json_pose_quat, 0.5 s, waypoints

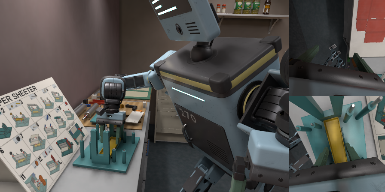R 371 -221 57, 12 17 -98, 81 -59 0, 55. L 329 418 240, 0 0 -100, 70 -71 -1, 110. Base. Camera 593 519 471, -44 -86 -27, -90 44 3
{"right": {"position": [0.371, -0.221, 0.057], "rotation": [0.046, -0.887, -0.450, -0.094], "gripper": 0.055}, "left": {"position": [0.329, 0.418, 0.240], "rotation": [0.003, -0.925, -0.381, 0.001], "gripper": 0.110}, "base": [0.000, 0.000, 0.000]}

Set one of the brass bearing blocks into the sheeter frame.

{"right": {"position": [0.371, -0.221, 0.205]}}
